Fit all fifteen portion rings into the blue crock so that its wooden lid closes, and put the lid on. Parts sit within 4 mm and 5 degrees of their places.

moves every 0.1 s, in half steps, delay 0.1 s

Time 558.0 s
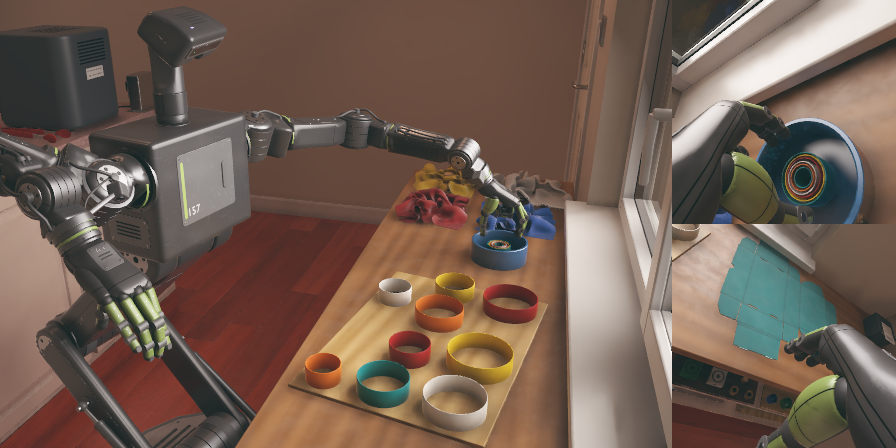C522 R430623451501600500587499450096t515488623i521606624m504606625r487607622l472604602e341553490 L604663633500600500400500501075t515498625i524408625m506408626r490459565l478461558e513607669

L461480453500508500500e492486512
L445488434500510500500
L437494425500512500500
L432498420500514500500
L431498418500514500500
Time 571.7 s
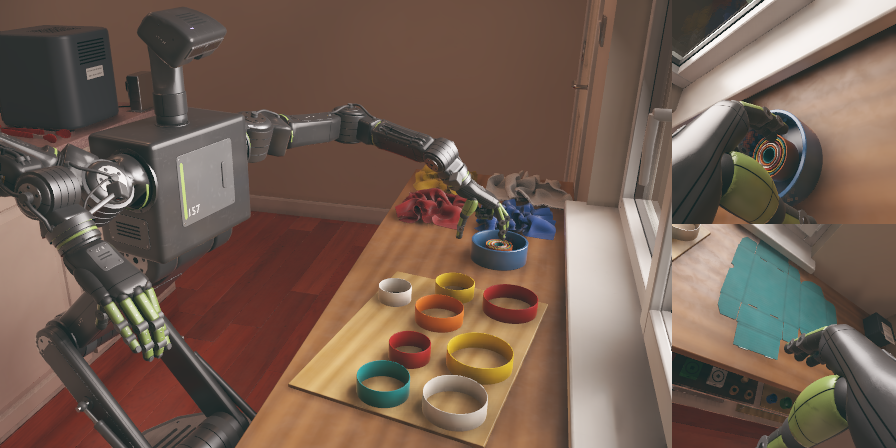C522 R430623451501600500587499450096t515488623i521606624m504606625r487607622l472604602e341553490 L587659620501600501400501499087t514505624i524403626m506402626r490460566l479461560e509604675

L416500432498496502500
L416498432
L416498432500496502500
L416500432e527508466
L416500432500496502500
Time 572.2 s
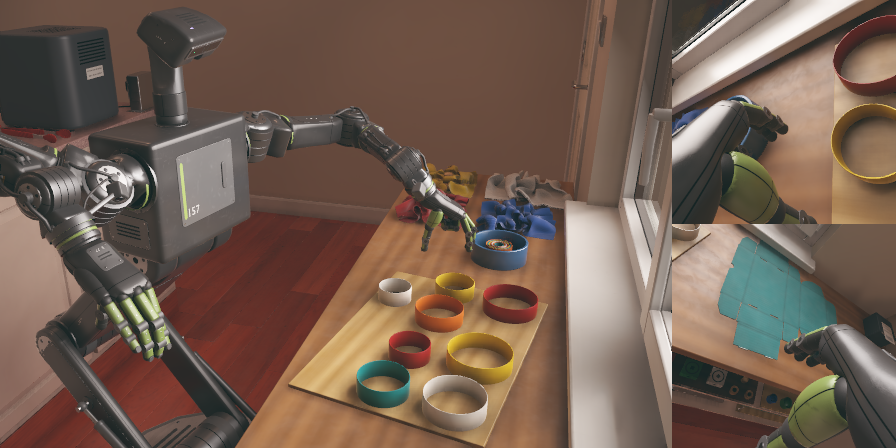C522 R430623451501600500587499450096t515488623i521606624m504606625r487607622l472604602e341553490 L563659602501600500400501495087t514505624i524403626m506402626r490460566l479461560e511606672

L416500432
L418504434500498502500
L421508435500496502500
L436516448
L456528464
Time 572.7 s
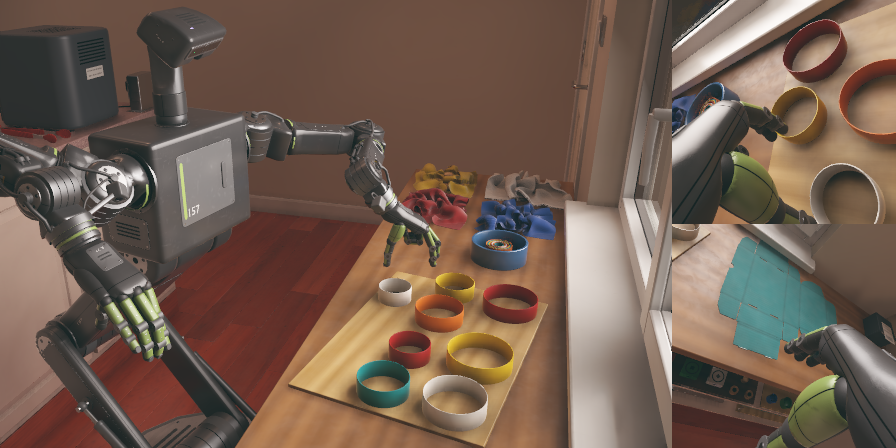C522 R430623451501600500587499450096t515488623i521606624m504606625r487607622l472604602e341553490 L540660583500600500400500491087t514505624i524403626m506402626r490460566l479461560e520612657

L478528482
L491514494498500500500
hold
hold
hold
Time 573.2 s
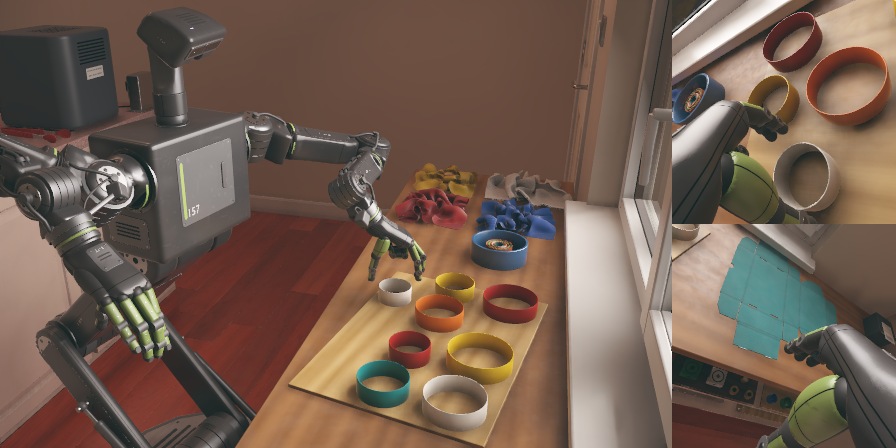C522 R430623450501600500587499450096t515488623i521606624m504606625r487607622l472604602e341553490 L534665578500600499400500491087t514505624i524403626m506402626r490460566l479461560e522617651

hold
L502500502
L505500503
hold
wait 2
L500514500e499502496
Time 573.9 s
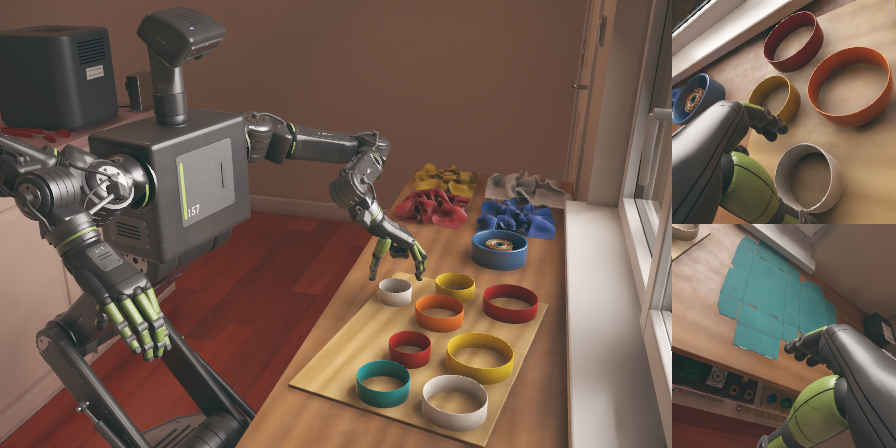C522 R430623450501600500587499450096t515488623i521606624m504606625r487607622l472604602e341553490 L534665578500600499400500491087t514505624i524403626m506402626r490460566l479461560e522616652

L498526498e499506496
L498528500e497510497
L500524500e498510498
L500514500e500504498
hold
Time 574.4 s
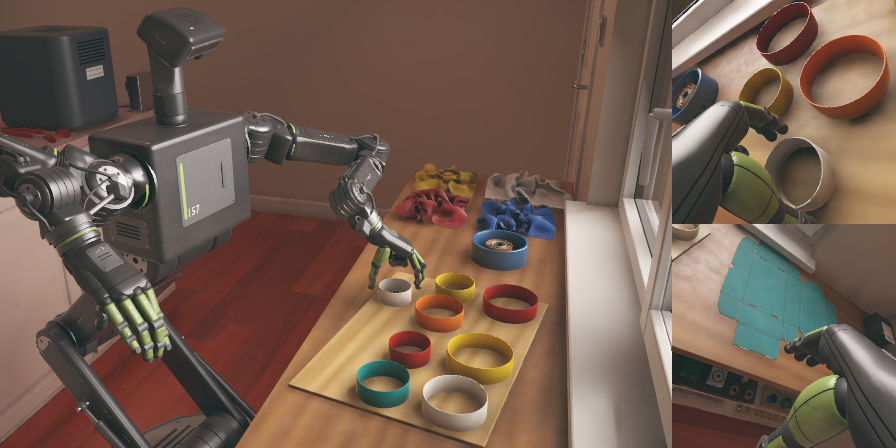C522 R430623450501600500587499450096t515488623i521606624m504606625r487607622l472604602e341553490 L534671578500600499400500491087t514505624i524403626m506402626r490460566l479461560e521618651

L502498502
hold
Lt501494500i500505500m500505500
Lt501488500i500511500m500511500
L502502502t500489500
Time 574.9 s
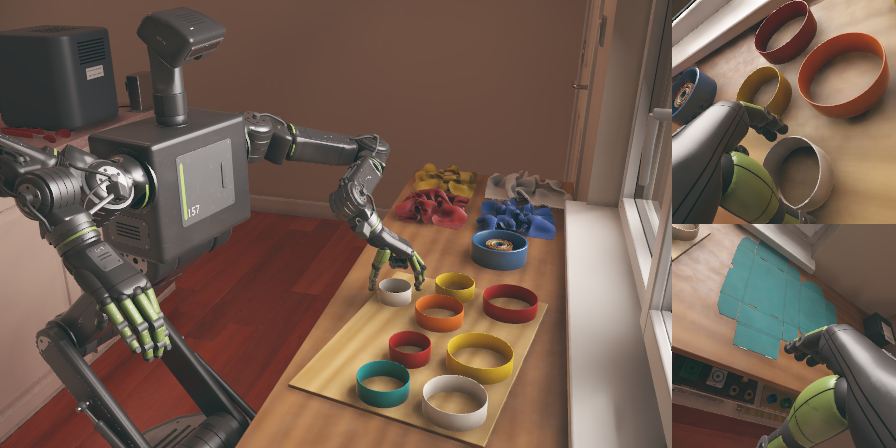C522 R430623450501600500587499450096t515488623i521606624m504606625r487607622l472604602e341553490 L534671578500600499400500491085t515503625i524404626m506403626r490460566l479461560e522618651

Li500504500
Lt500497500i500499500m500500499r500500499
Lt500492500i500501500m500502499r500500497l500500497
Lt501489500i499504500m500504499l501500497
Lr500500497
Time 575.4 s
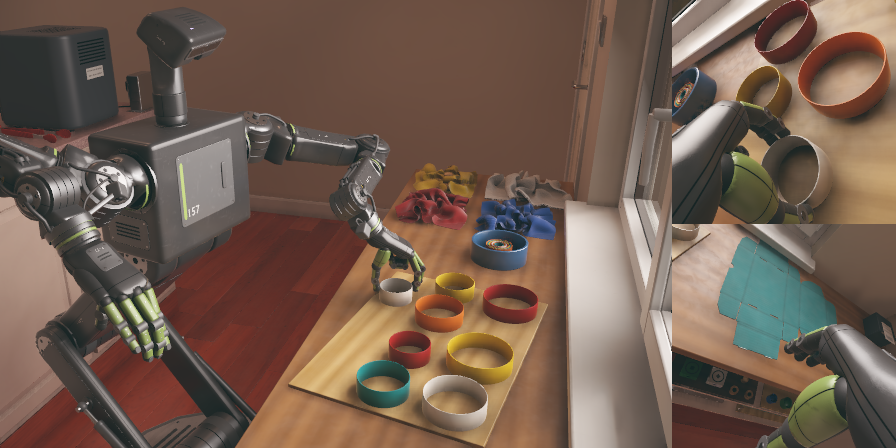C522 R430623450501600500587499450096t515488623i521606624m504606625r487607622l472604602e341553490 L534671578500600499400500491069t515495624i524411626m506410625r490460565l478461559e521618651

L500496500t501489500i499507500m500507500r500500497l501499498
L500480500l501499498
L502460502t500489500i500507500r500500497l500500498
L510440508r500500497l500500498
L520430516
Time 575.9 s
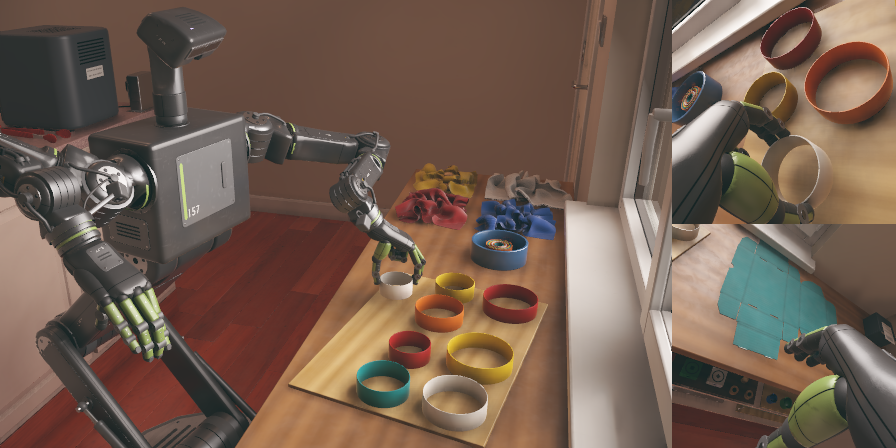C522 R430623450501600500587499450096t515488623i521606624m504606625r487607622l472604602e341553490 L535666578500600499400500491067t516494625i524412626m506411625r490460560l479460555e522617652

L542446534502502500500t500488500r500499497l500499498
L564468552
L576486561500504502500
L579494563498504500500r500499499l500499499
L579500563498504500500
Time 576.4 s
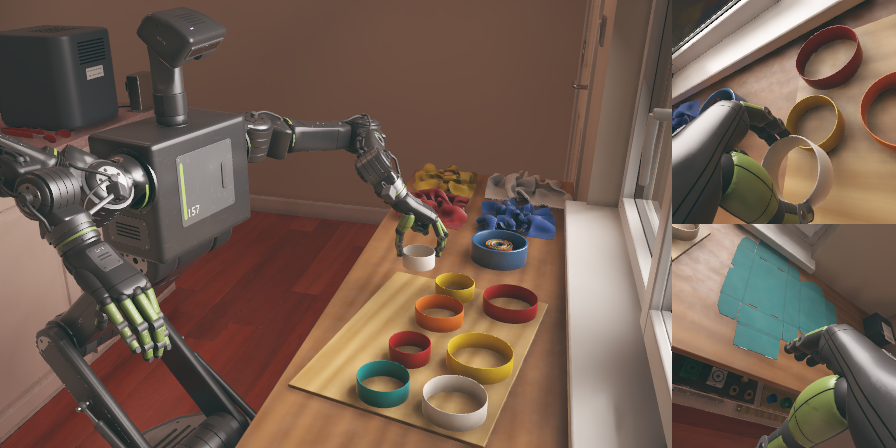C522 R430623451501600500587499450096t515488623i521606624m504606625r487607622l472604602e341553490 L550655591499600500400499493067t515494625i524412625m506411625r490459557l478459552e517609663

L581500563e471480539
L579500563500502498500r499499499l500500499e476482530
L579498563500504498500e480488523
L578500561e485492517
L578500561500504498500
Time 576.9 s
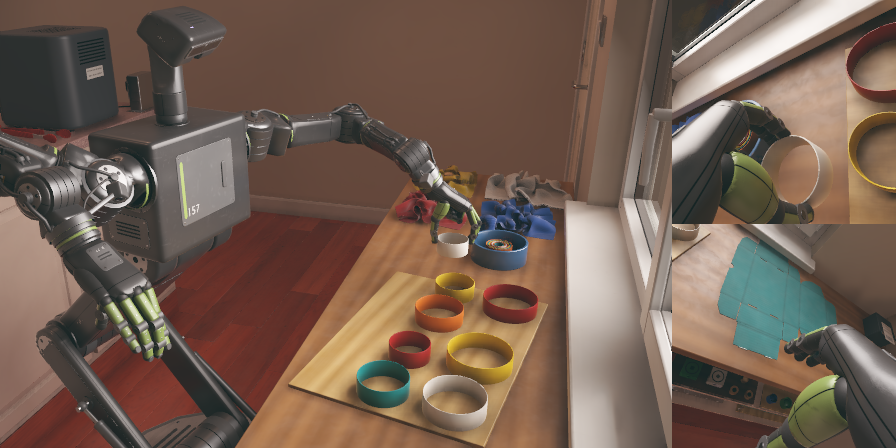C522 R430623451501600500587499450096t515488623i521606624m504606625r487607622l472604602e341553490 L569655606499600500400499496067t515494625i524412625m506411625r490458556l478458551e509604674

L578498561500504498500
L579498563
L578500561500504500500
L574502558
L566502551500502498500
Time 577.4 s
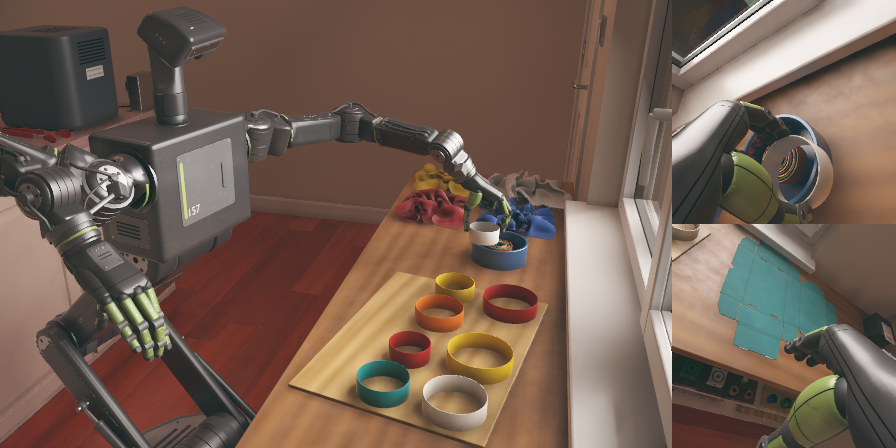C522 R430623451501600500587499450096t515488623i521606624m504606625r487607622l472604602e341553490 L593656626499600500400499500067t515494625i524412625m506411625r490458556l478459551e509604674

L556506541
L536516527502502498500
L517522511
L505514503
L502504500
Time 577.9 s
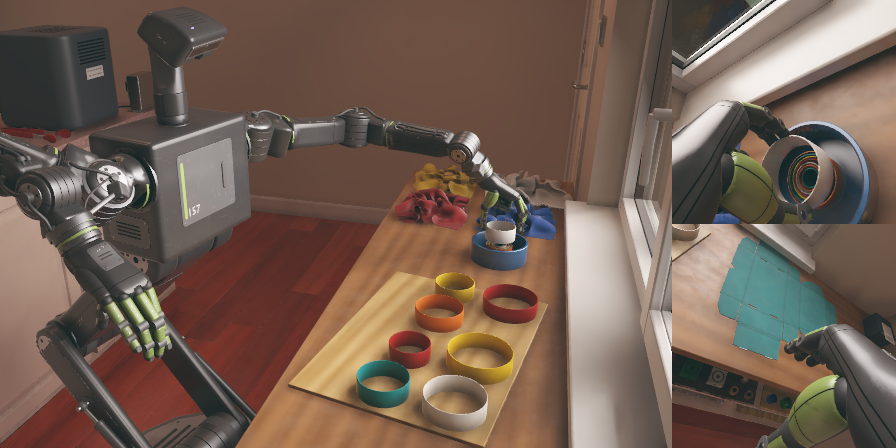C522 R430623451501600500587499450096t515488623i521606624m504606625r487607622l472604602e341553490 L604660634500600500400500501067t515494625i524412625m506411625r490458556l478459551e512606670

hold
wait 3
L498498498
L498496498
L498496498
hold
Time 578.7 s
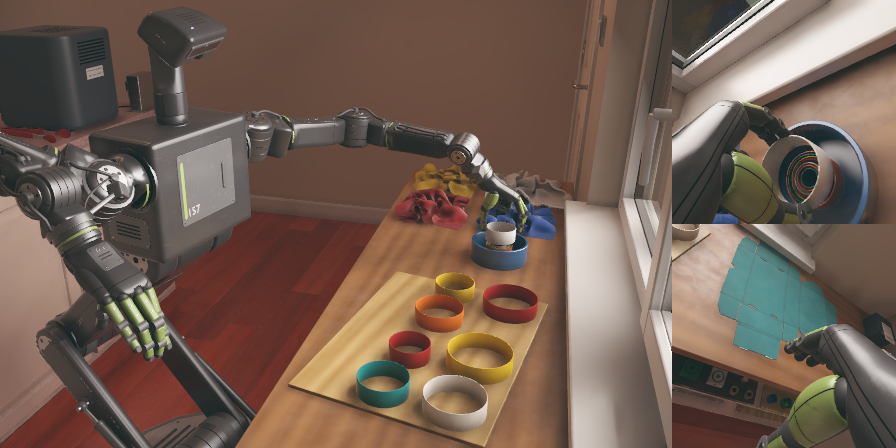C522 R430623451501600500587499450096t515488623i521606624m504606625r487607622l472604602e341553490 L604660634500600500400500501067t515494625i524412625m506411625r490458556l478459551e512606670

hold
L500506498
L500516498502500502500t502488500r500499500
L500522498
L500524498
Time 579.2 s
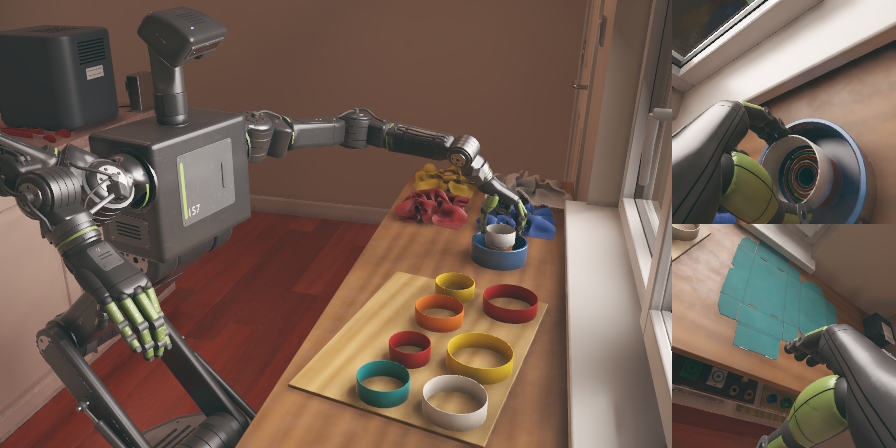C522 R430623451501600500587499450096t515488623i521606624m504606625r487607622l472604602e341553490 L604662634499600501400499501067t516494625i524412625m506411625r490457556l478459551e513607670

L498524500
L498524498e503502497
L500524498e502498498
L502522498t499488499
L500518500
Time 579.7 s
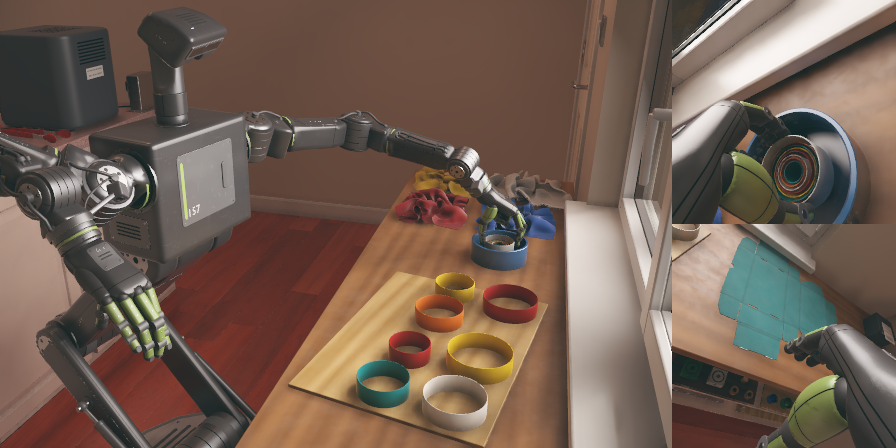C522 R430623451501600500587499450096t515488623i521606624m504606625r487607622l472604602e341553490 L604669634499600501400499501067t517494625i524412625m506412625r490457556l478459551e513608669

L500512500
L500504500
hold
hold
Lt500494500i500503500m500503500
L500496498t501500500i500501500m500501500
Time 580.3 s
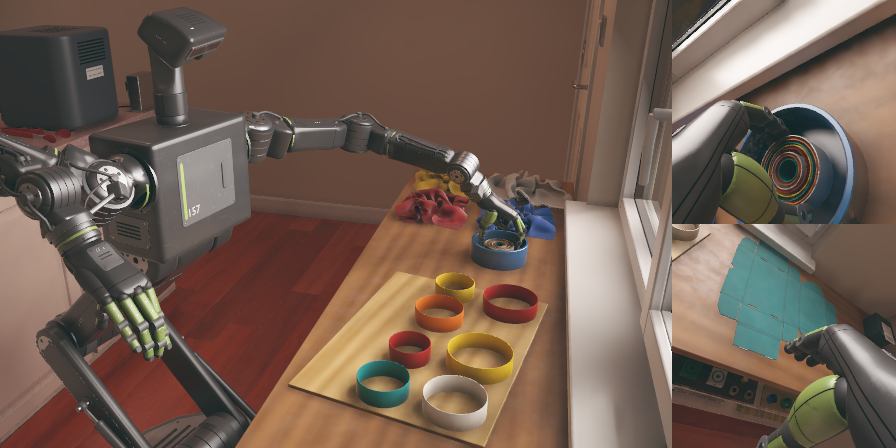C522 R430623451501600500587499450096t515488623i521606624m504606625r487607622l472604602e341553490 L604672634499600501400499501067t515494624i524412625m506411625r490457556l478459551e513609668

Lt500502500i500498500m500498500
L500494500t500504500i500496500m500496500
L500482500t500506500i500493500m500493500r500501502l500501501
L500468500t499505500i500495500m500495500r500500504l501503503
L500460498i500498500m500498500r500501504l501502505
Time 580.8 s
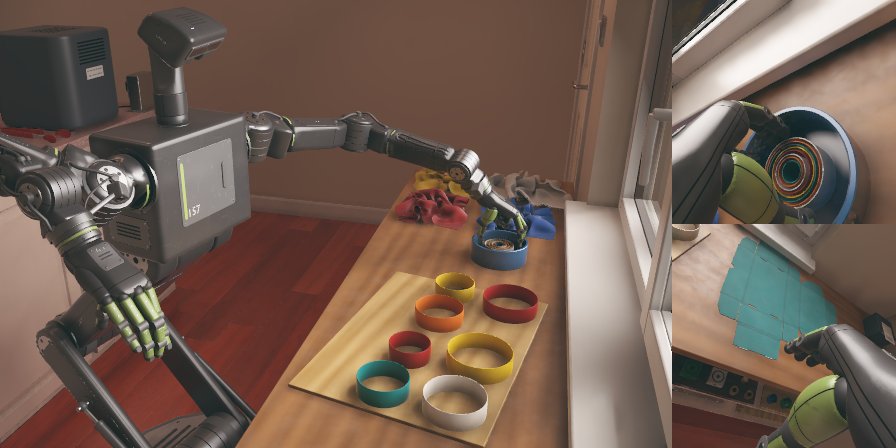C522 R430623451501600500587499450096t515488623i521606624m504606625r487607622l472604602e341553490 L604669634499600501400499501078t516500624i524406626m506406626r490457557l478459551e513608669

L500462500t499500500r500503504
L500476500r500503504
Lr500501504l500499503
Lr500499503
Lr500500502l500500502
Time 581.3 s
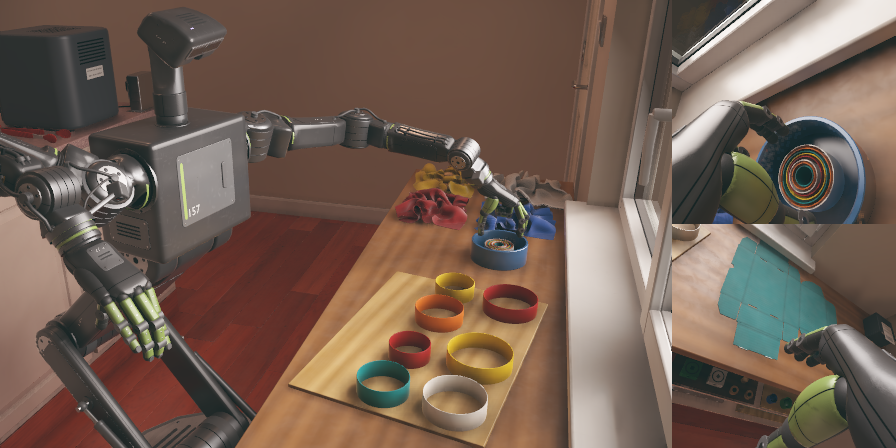C522 R430623451501600500587499450096t515488623i521606624m504606625r487607622l472604602e341553490 L604663634499600501400499501080t515501624i524406626m506405626r490460564l478460557e513606669

L497496497t500505501i500494500m500495500r500500502l500500501
L491488486500502500500t500507500i500493500m500493500l501500501
L481480469500504500500l501500501
L468482447500508500500
L458488429500510500500
